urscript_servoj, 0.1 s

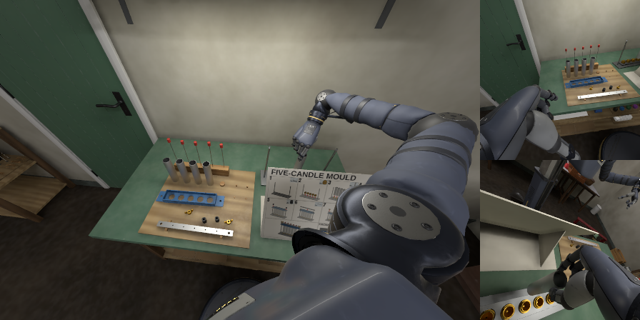R joints 76 89 -88 81 125 -95 -117, 349 -524 218, 1 0 -100, -28 96 0, 16, tips 15 25 124, 16 68 125, 7 45 63, -10 43 56, -22 41 51. L joints 2 65 21 111 107 -86 1, 401 341 333, -25 -43 -87, -87 50 0, 72, tips 15 12 123, 16 -105 124, 6 -43 74, -10 -40 66, -22 -39 60. Torso joints 759. Base. Head -35 47. Camera 115 -46 690, 56 -39 -73, -57 -82 0
servoj([1.3344, 1.5561, -1.5344, 1.4089, 2.1814, -1.6586, -2.0451]) # right
rq_move(213) # right
set_thumb([0.015, 0.025, 0.124]) # right
set_index([0.016, 0.068, 0.125]) # right
set_middle([0.007, 0.045, 0.063]) # right
set_ring([-0.010, 0.043, 0.056]) # right
set_little([-0.022, 0.041, 0.051]) # right
servoj([0.0326, 1.1424, 0.3708, 1.9401, 1.8655, -1.5090, 0.0131]) # left
rq_move(65) # left
set_thumb([0.015, 0.012, 0.123]) # left
set_index([0.016, -0.105, 0.124]) # left
set_middle([0.006, -0.043, 0.074]) # left
set_ring([-0.010, -0.040, 0.066]) # left
set_little([-0.022, -0.039, 0.060]) # left
set_torso([0.759])
set_base([0.000, 0.000, 0.0000])
set_head([-0.6090, 0.8196])

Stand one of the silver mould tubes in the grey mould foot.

servoj([1.3133, 1.5451, -1.5230, 1.2370, 2.1365, -1.7736, -2.2343]) # right
rq_move(253) # right
set_thumb([0.017, 0.046, 0.118]) # right
set_index([0.018, 0.049, 0.119]) # right
set_little([-0.021, 0.041, 0.051]) # right
servoj([0.0336, 1.1429, 0.3688, 1.9394, 1.8654, -1.5085, 0.0128]) # left
set_index([0.016, -0.106, 0.124]) # left
set_base([0.000, 0.000, -0.0003])
